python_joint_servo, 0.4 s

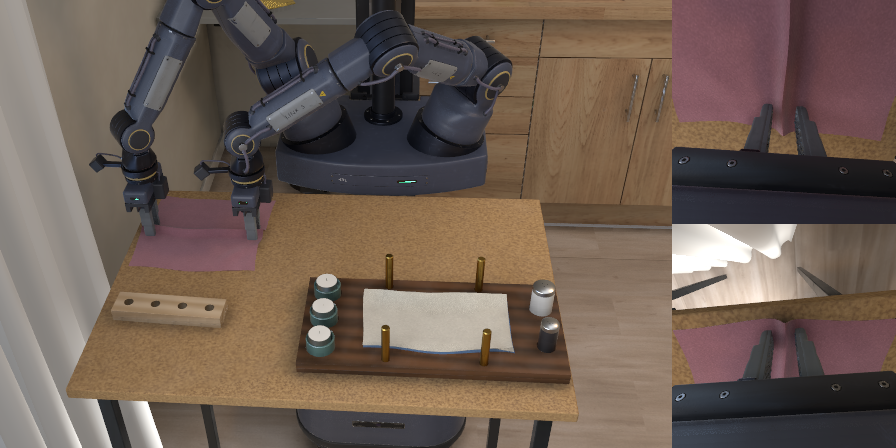R joints 4 32 -46 108 14 35 37, 345 -457 13, 0 0 -100, -100 0 0, 22. L joints -45 74 19 71 -36 60 -12, 349 -246 13, 0 0 -100, -100 1 0, 23. Torso joints 571. Base. Camera 1628 68 1026, -79 -9 -61, -9 100 -3
right.servo_j([0.069, 0.552, -0.811, 1.892, 0.240, 0.608, 0.642])
right.gripper.move(0.022)
left.servo_j([-0.782, 1.288, 0.339, 1.231, -0.629, 1.045, -0.217])
left.gripper.move(0.023)
torso.move(0.571)
base.move(0.000, 0.000, 0.000)

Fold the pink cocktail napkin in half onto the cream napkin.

right.servo_j([0.073, 0.563, -0.810, 1.885, 0.239, 0.619, 0.644])
right.gripper.move(0.019)
left.servo_j([-0.784, 1.298, 0.336, 1.226, -0.629, 1.048, -0.218])
left.gripper.move(0.018)
